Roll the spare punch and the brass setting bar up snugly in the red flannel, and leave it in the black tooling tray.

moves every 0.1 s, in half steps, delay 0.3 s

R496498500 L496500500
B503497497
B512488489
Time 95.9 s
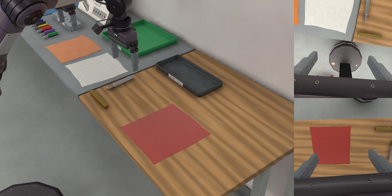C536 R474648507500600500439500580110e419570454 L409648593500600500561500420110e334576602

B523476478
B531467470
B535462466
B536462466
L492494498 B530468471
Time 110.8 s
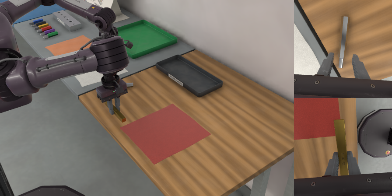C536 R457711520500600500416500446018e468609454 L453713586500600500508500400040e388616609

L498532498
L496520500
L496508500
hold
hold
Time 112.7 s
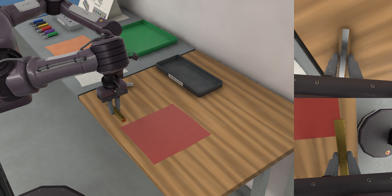C536 R457711520500600500416500446018e468610454 L457726587500600500507500400021e392623606

L480446475500528500500
L476468463500544500500
L471488456500552500500
L469494456500554500500e503484492
R498496500 L469498456500554500500e505484490
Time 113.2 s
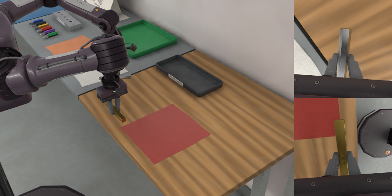C536 R457711520500600500416500446018e468609454 L454712583500600500491500400021e389614608

L469496456502554500500e505488492
L469496454500554500500e507490492
L467498454500552500500e507492492
L469498456500552500500e507486490
L471496460500550500500
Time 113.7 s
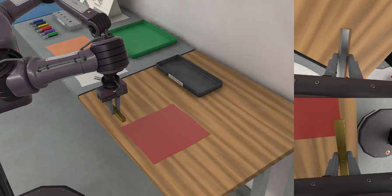C536 R457711520500600500416500446018e468609454 L447711571501600500443501418021e389610607

L480496475500530500500
L491496491500510500500
hold
hold
R498496500
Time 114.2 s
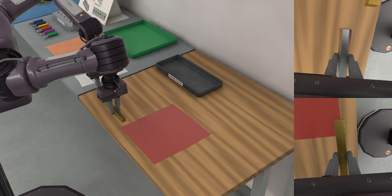C536 R457711520500600500416500446018e468609454 L440711562500600500416500446021e390608605

hold
hold
R496496500
hold
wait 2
B502498500
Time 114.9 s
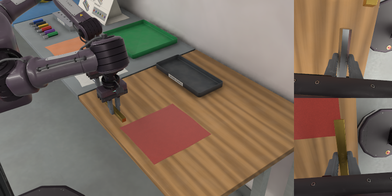C536 R457711520500600500416500446018e468609454 L441711562500600500416500446021e390608605

B509492500
B518484500
B527475501
B534469501
B540464501
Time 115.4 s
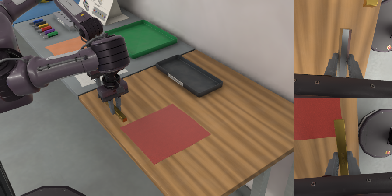C536 R463711519500600500416500446018e473609454 L446711561501600500416501446021e395608604

B543461501
B544460501
B542462501
B538466501
B533471501
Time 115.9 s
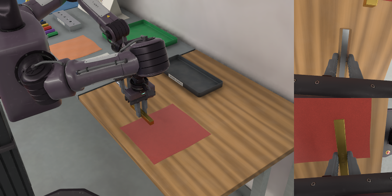C536 R491711513500600500416500446018e502609447 L474711554500600500416500445021e423608597

B526477500
B517484500
B508493500
hold
hold
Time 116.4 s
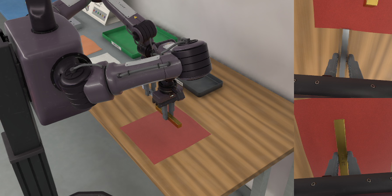C536 R513711508499600500416500446018e523609442 L496711549500600500416500445021e444608593

hold
hold
hold
hold
hold
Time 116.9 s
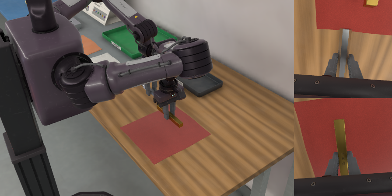C536 R512711508500600500416500446018e523609442 L495711550500600500416500445021e445608593

hold
hold
R490526499 L492502494
R482554499 L487508491
R486558499 L490506495
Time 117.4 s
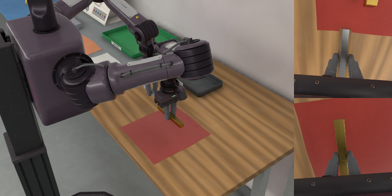C536 R512711508500600500416500446018e524609442 L495711549500600500416500445021e445608592

R494546500
R498532498 L496496498
R498516498
R498504498
hold
